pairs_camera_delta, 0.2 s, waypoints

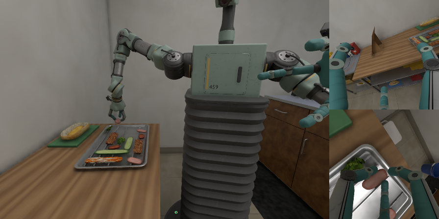R -304 55 1047, -12 76 64, 90 -19 39, 29, tips 0 -24 146, 16 9 145, -21 14 147. L 253 -54 317, -96 27 1, -9 -36 93, 142, tips 0 82 147, 71 -41 147, -71 -41 147. Base. Camera 389, 1 -97 -24

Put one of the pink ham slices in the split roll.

R: position x=-13 y=-14 z=-8 rotation rx=-0.2 ry=+0.1 rz=-0.3 grip=-15 thumb thumb_x=+0 thumb_y=+3 thumb_z=-1 index index_x=+0 index_y=+0 index_z=+0 middle middle_x=+5 middle_y=-3 middle_z=-2 | L: position x=+0 y=+0 z=+0 rotation rx=+0.0 ry=+0.0 rz=+0.1 | base forward=+0 left=+0 turn_left=+0.0
